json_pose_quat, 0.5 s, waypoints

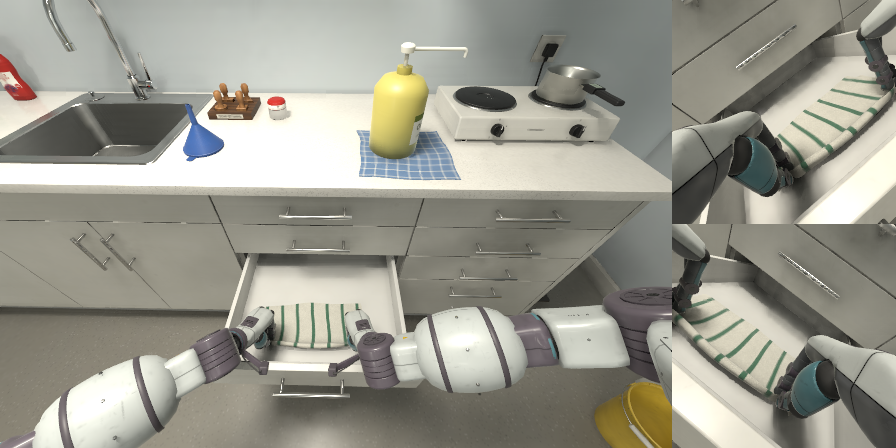R 534 -55 512, 3 0 -100, 99 12 3, 0, tips 20 49 154, 31 63 155, 5 61 153. L 542 205 512, 4 -2 -100, -98 19 -4, 0, tips 21 -47 154, 31 -63 155, 6 -61 154. Base. Head 0 46. Camera 237 0 1317, 69 0 -72, 0 -100 0
{"right": {"position": [0.534, -0.055, 0.512], "rotation": [0.011, 0.662, 0.749, 0.012], "gripper": 0.000, "thumb": [0.020, 0.049, 0.154], "index": [0.031, 0.063, 0.155], "middle": [0.005, 0.061, 0.153]}, "left": {"position": [0.542, 0.205, 0.512], "rotation": [0.008, -0.636, 0.771, -0.019], "gripper": 0.000, "thumb": [0.021, -0.047, 0.154], "index": [0.031, -0.063, 0.155], "middle": [0.006, -0.061, 0.154]}, "base": [0.000, 0.000, 0.000], "head": [0.001, 0.803]}

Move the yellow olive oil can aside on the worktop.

{"right": {"position": [0.525, -0.055, 0.528], "gripper": 0.052, "thumb": [0.021, 0.022, 0.154], "index": [0.030, 0.093, 0.155], "middle": [0.006, 0.094, 0.154]}, "left": {"position": [0.533, 0.206, 0.528], "gripper": 0.052, "thumb": [0.022, -0.022, 0.153], "index": [0.030, -0.094, 0.155], "middle": [0.006, -0.094, 0.154]}, "head": [0.003, 0.802]}
